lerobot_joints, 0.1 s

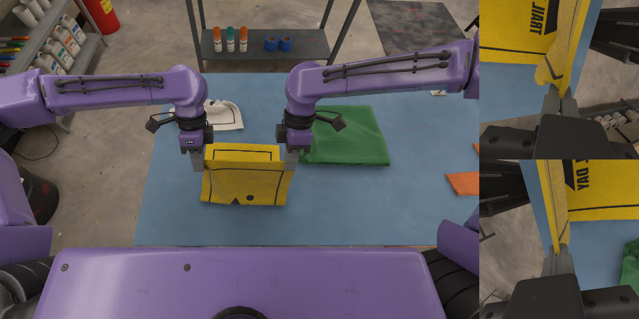R joints 125 33 46 115 -22 -85 -11, 352 -132 1035, -42 0 -91, 91 1 -42, 3. L joints 101 40 72 113 -31 -103 11, 354 109 1028, -41 -1 -91, -91 -1 41, 7. Torso joints 840. Base. Head 0 63. Camera 113 0 1535, 45 0 -89, 0 -100 0
{"right_j1.pos": 125.3, "right_j2.pos": 33.1, "right_j3.pos": 46.4, "right_j4.pos": 114.9, "right_j5.pos": -21.6, "right_j6.pos": -85.3, "right_j7.pos": -10.5, "right_grip.pos": 3, "left_j1.pos": 100.9, "left_j2.pos": 39.7, "left_j3.pos": 72.2, "left_j4.pos": 112.9, "left_j5.pos": -31.1, "left_j6.pos": -102.8, "left_j7.pos": 10.5, "left_grip.pos": 7, "t1.pos": 839.6, "forward.pos": 0.0, "left.pos": 0.0, "turn_left.pos": 0.0, "pan.pos": 0.0, "tilt.pos": 63.0}

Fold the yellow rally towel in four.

{"right_j1.pos": 120.8, "right_j2.pos": 30.0, "right_j3.pos": 46.5, "right_j4.pos": 107.1, "right_j5.pos": -19.4, "right_j6.pos": -88.2, "right_j7.pos": -13.2, "right_grip.pos": 0, "left_j1.pos": 98.5, "left_j2.pos": 36.5, "left_j3.pos": 71.8, "left_j4.pos": 104.6, "left_j5.pos": -29.3, "left_j6.pos": -105.0, "left_j7.pos": 6.6, "left_grip.pos": 6, "t1.pos": 838.6, "forward.pos": 0.0, "left.pos": 0.0, "turn_left.pos": 0.0, "pan.pos": 0.0, "tilt.pos": 63.0}
